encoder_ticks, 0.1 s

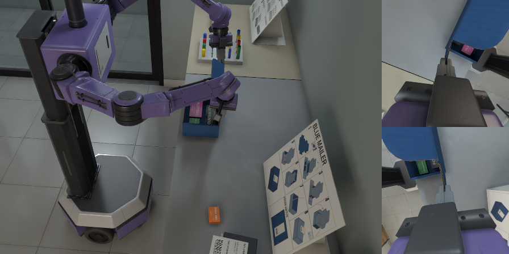R joints 99 38 79 72 -36 -92 -29, 609 -171 198, -1 34 -94, 100 -4 -3, 3. L joints 117 36 53 81 -30 -70 -26, 601 162 199, 9 -33 -94, -96 -27 0, 3. Torso joints 756. Base. Camera 552 -1224 1175, -4 70 -71, 100 7 2
3179,2475,2942,2862,1635,1003,1714,3,3384,2453,2648,2974,1706,1248,1753,3,756,0,0,2048

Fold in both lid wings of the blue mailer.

3102,2482,3064,2862,1575,941,1761,6,3384,2455,2647,2976,1703,1251,1752,6,757,0,0,2048
